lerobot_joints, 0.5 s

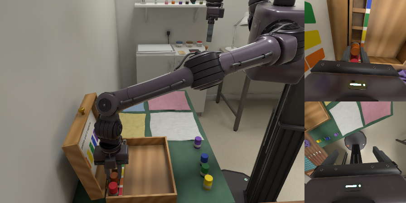R joints 163 20 -112 121 -53 60 -161, 308 -20 467, 0 0 -100, 0 -100 0, 110. L joints 82 40 -119 35 -63 24 20, 572 498 79, 1 0 -100, -95 -31 -1, 28. Torso joints 808. Base. Camera 312 969 681, 22 -84 -50, -97 -25 1
{"right_j1.pos": 162.7, "right_j2.pos": 19.7, "right_j3.pos": -111.8, "right_j4.pos": 120.9, "right_j5.pos": -52.9, "right_j6.pos": 60.1, "right_j7.pos": -161.3, "right_grip.pos": 100, "left_j1.pos": 82.2, "left_j2.pos": 40.1, "left_j3.pos": -119.4, "left_j4.pos": 34.6, "left_j5.pos": -63.2, "left_j6.pos": 23.7, "left_j7.pos": 19.8, "left_grip.pos": 26, "t1.pos": 808.5, "forward.pos": 0.0, "left.pos": 0.0, "turn_left.pos": 0.0}

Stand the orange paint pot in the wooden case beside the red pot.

{"right_j1.pos": 162.7, "right_j2.pos": 19.7, "right_j3.pos": -111.8, "right_j4.pos": 120.9, "right_j5.pos": -52.9, "right_j6.pos": 60.1, "right_j7.pos": -161.3, "right_grip.pos": 100, "left_j1.pos": 82.0, "left_j2.pos": 39.8, "left_j3.pos": -119.5, "left_j4.pos": 34.2, "left_j5.pos": -63.1, "left_j6.pos": 23.9, "left_j7.pos": 19.7, "left_grip.pos": 40, "t1.pos": 808.4, "forward.pos": -0.1, "left.pos": -0.2, "turn_left.pos": 0.0}
